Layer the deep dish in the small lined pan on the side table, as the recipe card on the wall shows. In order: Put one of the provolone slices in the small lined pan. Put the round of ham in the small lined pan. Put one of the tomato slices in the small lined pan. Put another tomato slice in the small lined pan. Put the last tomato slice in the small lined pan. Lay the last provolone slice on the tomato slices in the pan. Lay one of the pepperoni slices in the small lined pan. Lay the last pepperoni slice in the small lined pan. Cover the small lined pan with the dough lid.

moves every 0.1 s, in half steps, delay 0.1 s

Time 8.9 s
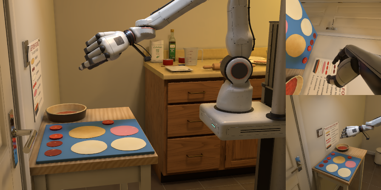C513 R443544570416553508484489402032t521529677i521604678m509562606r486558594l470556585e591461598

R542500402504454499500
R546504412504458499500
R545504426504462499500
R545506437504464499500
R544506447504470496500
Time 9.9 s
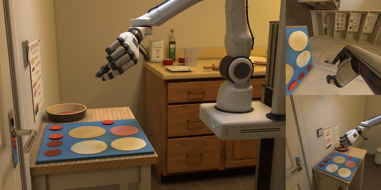C513 R464546533425556465542500409032t521529677i521604678m509562606r486558594l470556585e588461597

R511502492501492499500
R506500497
hold
R501498501499500499500
hold
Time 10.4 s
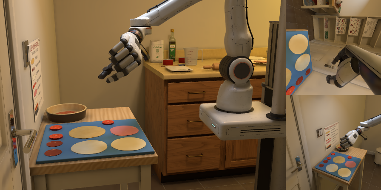C513 R466547531427557462546500411032t521529677i521604678m509562606r486558594l470556585e587461597

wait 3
R503498503
hold
R503498503
hold
hold
R492522497
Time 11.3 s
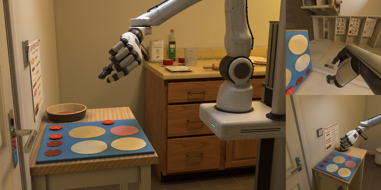C513 R467547531427557462546500411032t521529677i521604678m509562606r486558594l470556585e587461597

R482548493
R471576487
R465592484
R462604481
R461602482
